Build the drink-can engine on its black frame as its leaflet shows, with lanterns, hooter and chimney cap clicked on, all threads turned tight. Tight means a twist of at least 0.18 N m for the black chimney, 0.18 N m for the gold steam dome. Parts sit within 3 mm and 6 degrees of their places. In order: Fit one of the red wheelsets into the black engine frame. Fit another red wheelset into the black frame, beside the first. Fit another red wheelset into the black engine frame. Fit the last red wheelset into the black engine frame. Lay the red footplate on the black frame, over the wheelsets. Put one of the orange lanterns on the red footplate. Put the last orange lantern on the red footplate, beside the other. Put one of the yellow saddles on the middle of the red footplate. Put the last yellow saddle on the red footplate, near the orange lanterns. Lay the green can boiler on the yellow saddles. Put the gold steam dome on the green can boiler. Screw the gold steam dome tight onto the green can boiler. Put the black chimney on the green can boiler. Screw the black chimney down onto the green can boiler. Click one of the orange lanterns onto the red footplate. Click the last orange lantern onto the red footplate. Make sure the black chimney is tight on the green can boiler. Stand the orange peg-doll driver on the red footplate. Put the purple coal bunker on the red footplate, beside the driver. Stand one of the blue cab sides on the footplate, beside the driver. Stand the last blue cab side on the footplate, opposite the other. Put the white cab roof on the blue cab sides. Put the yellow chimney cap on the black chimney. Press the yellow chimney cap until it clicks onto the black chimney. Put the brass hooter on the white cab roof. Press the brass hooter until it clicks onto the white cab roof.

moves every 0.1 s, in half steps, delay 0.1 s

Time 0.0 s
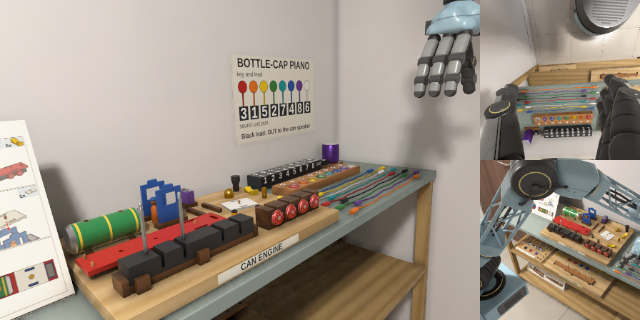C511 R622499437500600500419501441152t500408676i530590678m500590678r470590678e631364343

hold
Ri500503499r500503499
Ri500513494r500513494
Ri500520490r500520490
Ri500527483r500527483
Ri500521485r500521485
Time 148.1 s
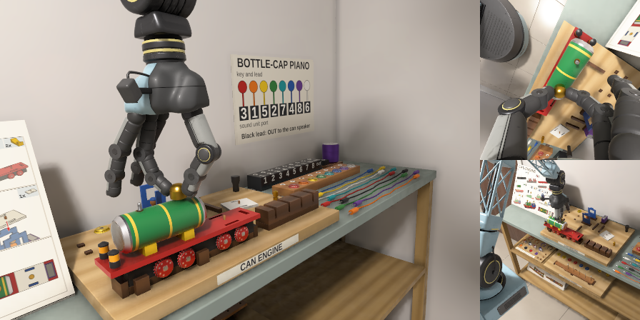C511 R475530370500600501410500544018t500478675i530595676m500520677r470599675e537375324

R500504502502604500500
R502504500500604500500
R502504500500604500500
R500504502500604500500e462512453
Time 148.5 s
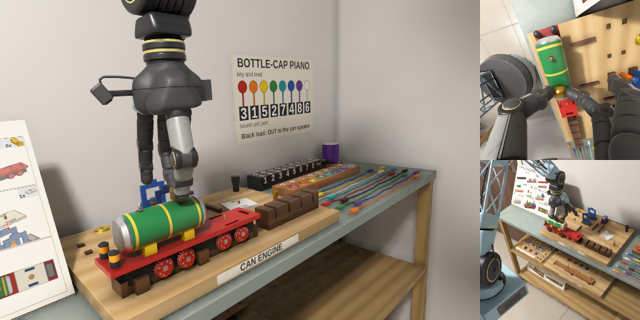C511 R475529370500600501466499594018t500478675i530595676m500520677r470599675e531375316

R500504500500604500500
R500502500502604500500
R502502500502604498500
R502504500500602500500
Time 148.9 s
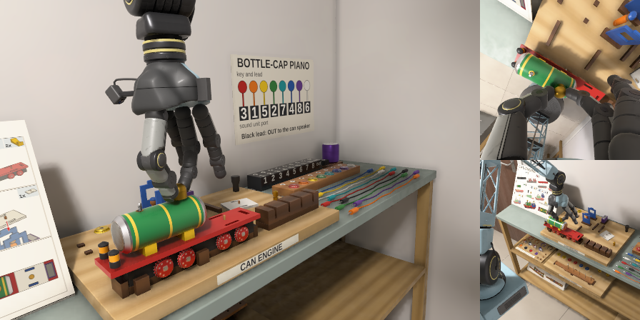C511 R475529370500600501541499591018t500478675i530595676m500520677r470599675e524378306

R500502500500596500500
R500502500500566500500
hold
R500502500500504500500
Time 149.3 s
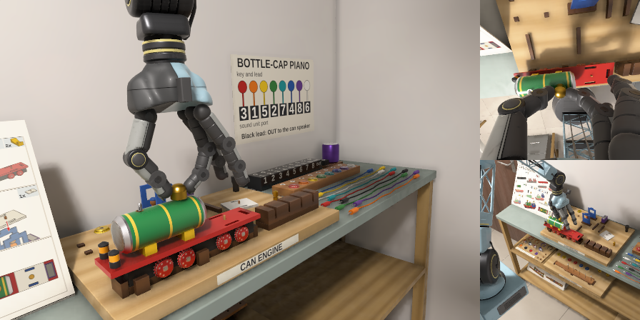C511 R475529370500600501585500553018t500478675i530595676m500520677r470599675e518381299

hold
Rt500522491m500467484r500499500
Rt500509497m500485495
Rt500499500m500499500r500501500
R500502500500500500500m500501500r500501500
Rt500499500
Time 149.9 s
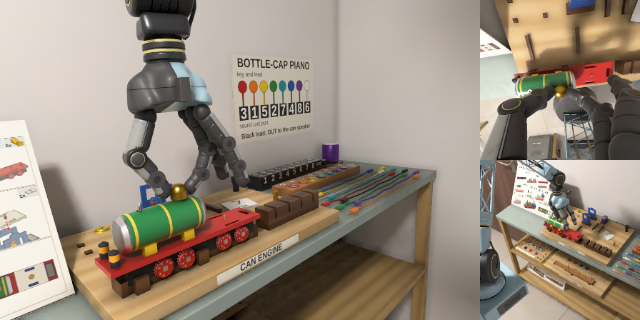C511 R475529370500600501585500553021t500477675i530595676m500521677r470599675e518381298

hold
Rt500498500m500501500
Rt500493500i500507497m500505500r500506497
Rt500491500i500518490m500508500r500514491
Ri500520488r500518488
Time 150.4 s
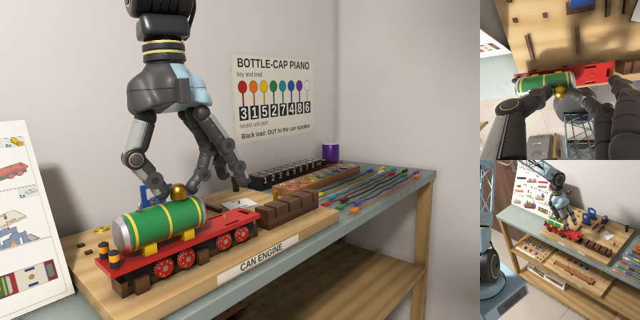C511 R475530370500600501585500553029t500473675i530599674m500525677r470602674e518381298

Rt500497501i500517488m500503501r500517488
Ri500513490r500512490
Ri500509493r500507494
Rr500503497
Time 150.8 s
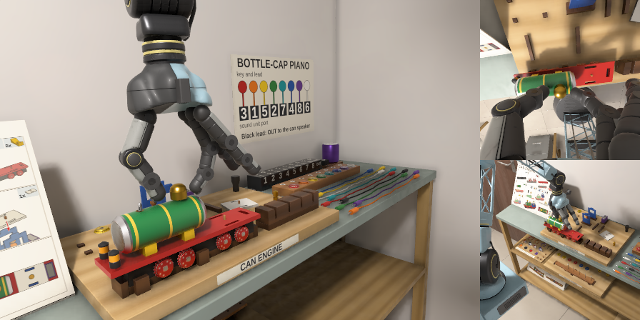C511 R475530370500600501585500553039t500468676i530621660m500530678r470621661e518381298

R500498500r500503497
R500496500i500501499
R500494500
R502492500500490500500r500503497
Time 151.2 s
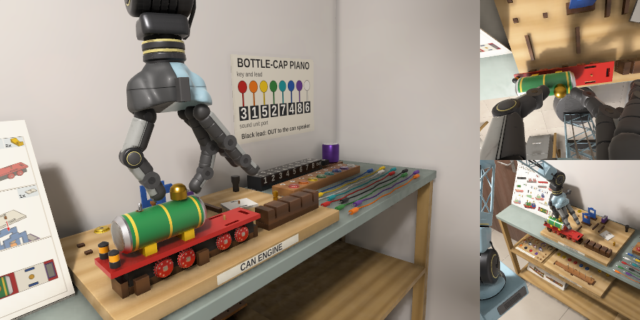C511 R475529370500600501585500553038t500468676i530624657m500530678r470619662e518381298

R502488500500476500500r500503497
R500484500500448500500r500503497
R500484500500418500500r500504497
R500488502500402500500
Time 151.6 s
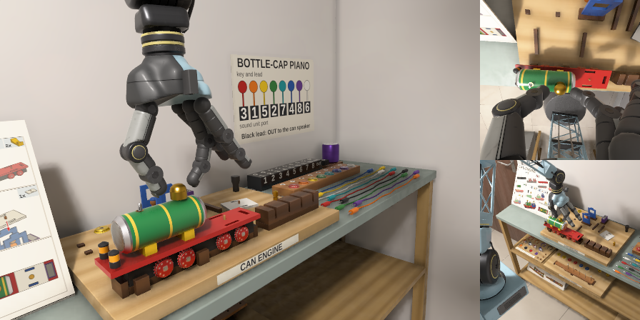C511 R475527370500600501566499575038t500468676i530625657m500530678r470616664e521379300

R502496500500398498500
R500498500498398500500r500505496
R500500500498398500500r500505496
R502500502498398500500r500504496
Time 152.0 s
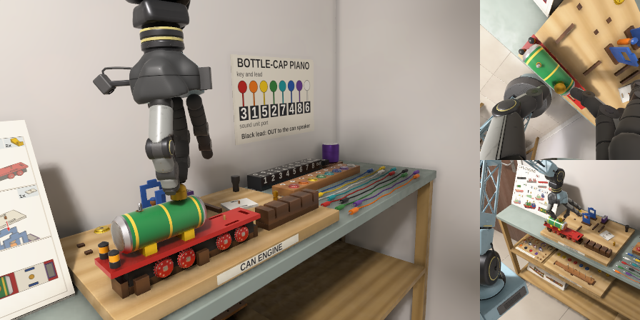C511 R475526370500600501496499600038t500468676i530625657m500530678r470622660e528375308

R500500500500398500500
R498498500500398500500r500503497e525494532
R500498500498400500500r500503497
R502500500498400500500
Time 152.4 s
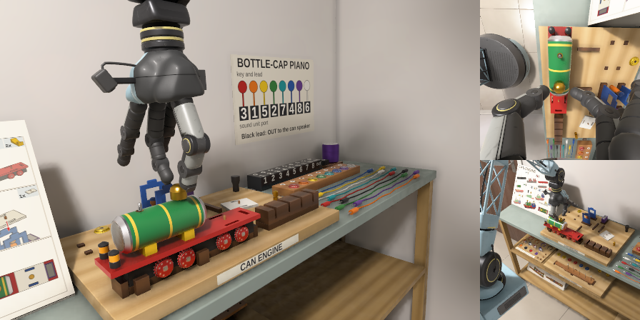C511 R474526370500600501427499569038t500468676i530625657m500530678r470622660e534373316

R502500500500398500500r500505496
R500500500500398500500
R500500500500398500500r500503497
R500500502498398498500
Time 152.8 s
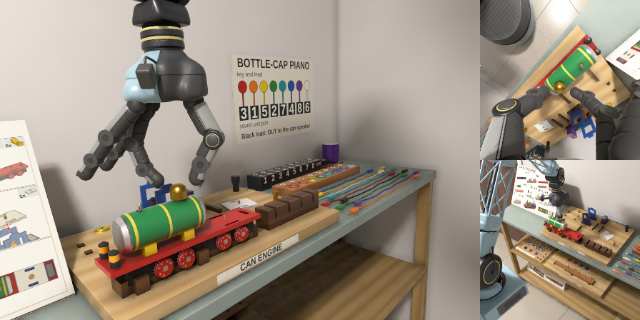C511 R474526370500600501400500499038t500468676i530625657m500530678r470625657e540373324

R502500500498400498500
R500500500500400500500
R500500500500398500500
R500500500498398500500
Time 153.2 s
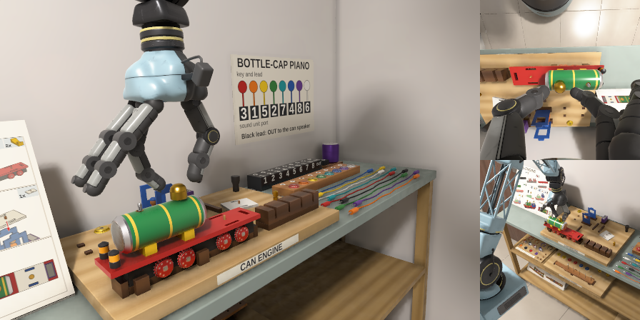C511 R475526370500600501429501430038t500468676i530625657m500530678r470625657e546373333

R500500502498398500500
R500500502500400500500e525510536
R500504500500400500500
R500510498498398500500
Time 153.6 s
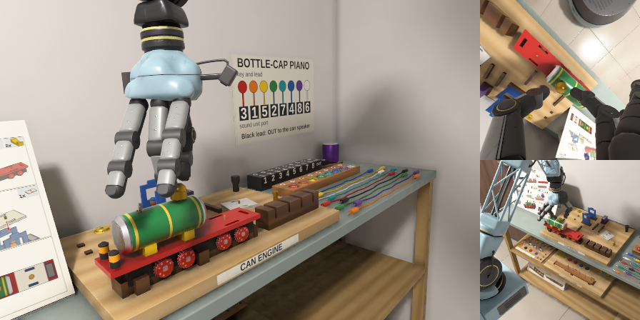C511 R475526370500600501497501400038t500468676i530625657m500530678r470625657e552376342

R500512500498398500500
R502512502500398500500
R500512500500400500500
R500512498498402500500
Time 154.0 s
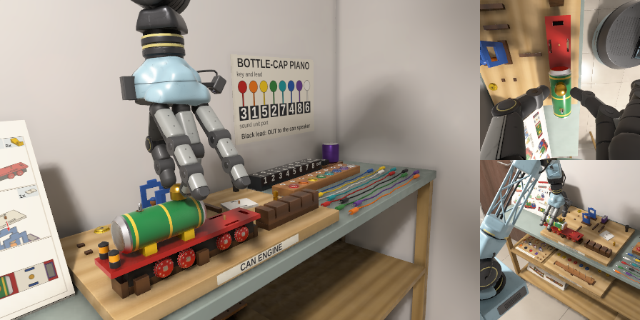C511 R475528370501600501568501426038t500468676i530625657m500530678r470625657e557380352

R500510500498422500500
R500504500500460502500
hold
hold
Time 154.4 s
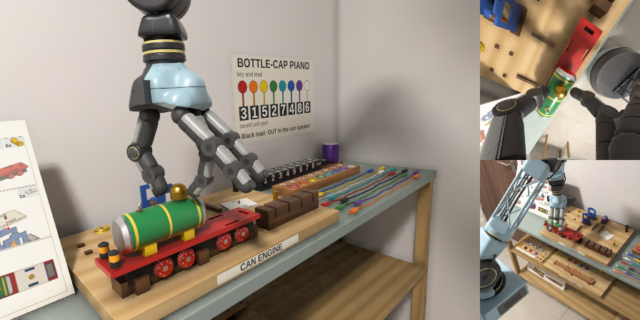C511 R474530370500600501593500464038t500468676i530625657m500530678r470625657e561385359

hold
hold
Rt500502500m500498500
Rt500505500m500495500
Rt500508500m500492500
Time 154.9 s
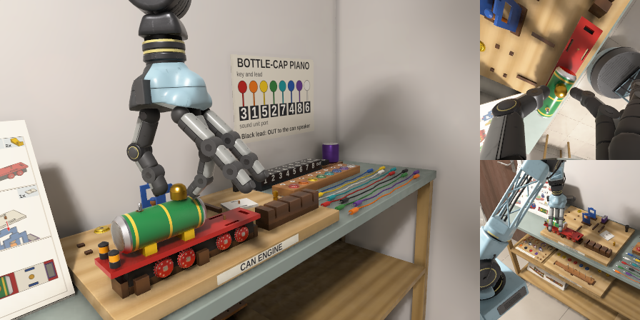C511 R475530370500600501593501463037t500469676i530625657m500529678r470625657e561385359

Rt500511500m500490500
Rt500506498i500498502m500491497r500498502
Rt500513495i500494505m500478491r500493506
Rt500521490i500493506m500465482r500493506
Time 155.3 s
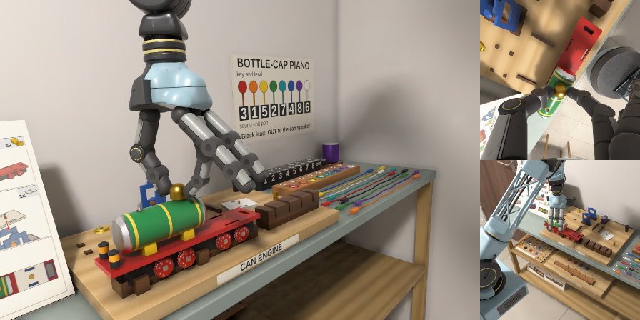C511 R475530370500600501593501463022t500476676i530624658m500522678r470624658e561385359

R500500500t500525488i500492506m500462480r500492506
Rt500527488i500492506m500461479r500492506
R500500500500508500500i500492506r500492506
R500500500500522500500i500492505r500492505
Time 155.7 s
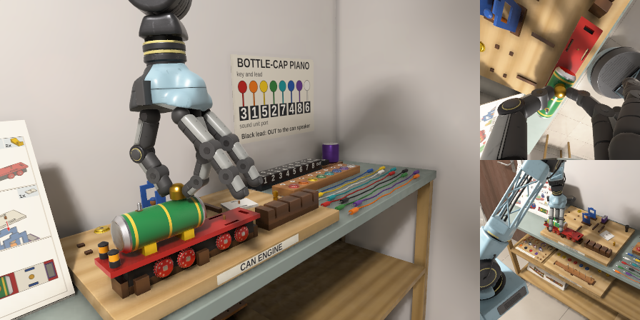C511 R475530370500600501593501463019t500478675i530614665m500520677r470614665e561385359

R502500500500550498500t500525489i500492505r500492505
R500502500500580500500i500492505r500492505e471480462
R500502500500596500500i500492505r500492505
R502500500500598500500i500492504r500492504
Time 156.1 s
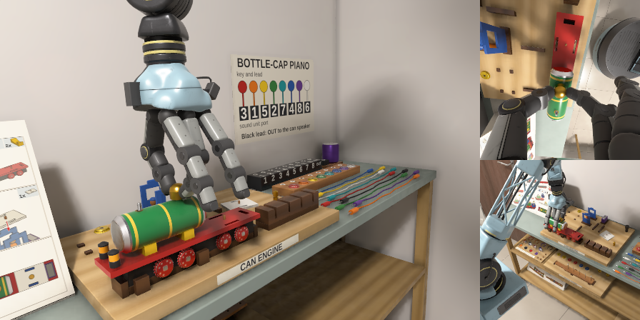C511 R475530370500600501567501426019t500478675i530604672m500520677r470604672e558382354

R500500500500598498500
R500502500500602498500i500495502r500496502
R500502500500602500500i500496502r500496501
R500502500500602500500
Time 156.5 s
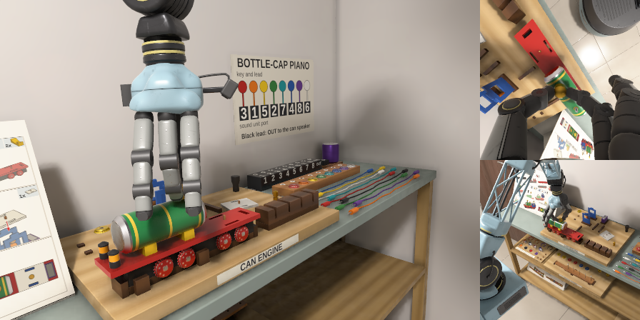C511 R475530370500600501499501400019t500478675i530597675m500520677r470597675e551378345

R500502500500602500500
R500502500500602500500
R500502500500602500500
R500502500500602500500
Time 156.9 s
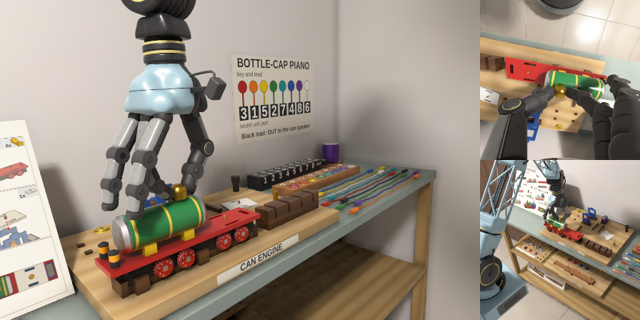C511 R475530370500600501430501429019t500479675i530594677m500520677r470594676e545376337

R500502500500602500500
R500502500500604500500
R500502500500604500500e468498456
R500502500500602502500
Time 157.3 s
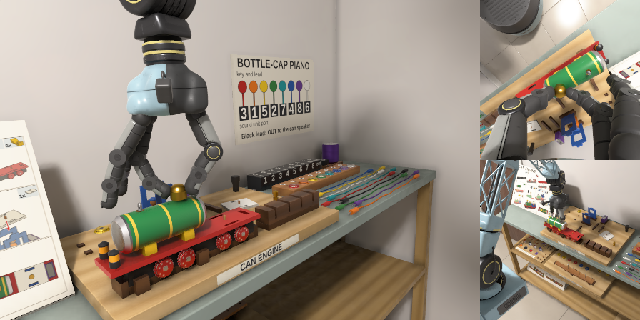C511 R475530370501600501400501499019t500479675i530594677m500520677r470594676e539375328

R500502500502602502500
R498502500502602500500
R498502500500602500500
R500502500500602502500
